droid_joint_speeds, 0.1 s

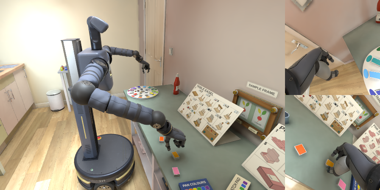R joints 59 93 -83 90 112 -32 -31, 454 -550 51, 0 1 -100, 97 24 0, 24, tips 15 20 124, 15 74 126, 7 44 74, -10 40 66, -22 39 59. L joints 72 97 -78 117 62 -56 49, 450 486 148, 0 0 -100, -95 -32 0, 19, tips 16 -23 125, 15 -70 126, 7 -43 74, -10 -40 66, -21 -39 60. Torso joints 574. Base. Camera 242 -1135 604, 9 91 -41, 99 -11 -2

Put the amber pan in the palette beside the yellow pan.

[-0.05, -0.08, -0.05, -0.17, 0.09, 0.09, -0.02, 0.75, 0.000, 0.000, 0.000, 0.000, 0.000, 0.000, 0.000, 0.000, 0.000, 0.000, 0.000, 0.000, 0.000, 0.000, 0.000, 0.00, 0.00, 0.00, 0.00, 0.00, -0.01, 0.00, 0.80, 0.000, 0.000, 0.000, 0.000, 0.000, 0.000, 0.000, 0.000, 0.000, 0.000, 0.000, 0.000, 0.000, 0.000, 0.000, 0.000, 0.000, 0.000, 0.00]
